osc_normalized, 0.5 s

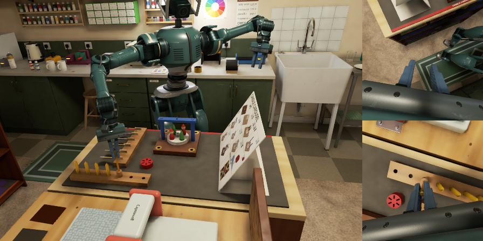R 515 -587 141, 26 -5 -97, -17 -98 0, 7. L 401 272 330, 8 -31 -95, -97 -26 0, 32. Base. Camera 1396 -754 734, -78 42 -47, 50 87 -5

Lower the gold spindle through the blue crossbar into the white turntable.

[-0.032, 0.095, 0.424, 0.000, -0.001, 0.070, 1.00, 0.000, 0.000, 0.000, 0.000, 0.000, 0.000, 0.41, 0.000, 0.000, 0.000]
